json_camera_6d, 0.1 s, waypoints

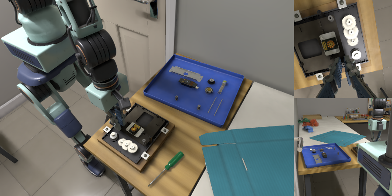R -91 78 631, 7 66 75, -59 63 -50, 8. Base. Camera 585, -6 -65 -75
{"arm": {"position": [-0.091, 0.078, 0.631], "rotation": [0.802, 0.411, -0.433, -0.593, 0.632, -0.500], "gripper": 0.008}, "base": [0.000, 0.000, 0.000]}

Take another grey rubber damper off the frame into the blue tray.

{"arm": {"position": [-0.090, 0.070, 0.623], "rotation": [0.802, 0.411, -0.433, -0.593, 0.630, -0.501], "gripper": 0.000}, "base": [0.000, 0.001, 0.000]}
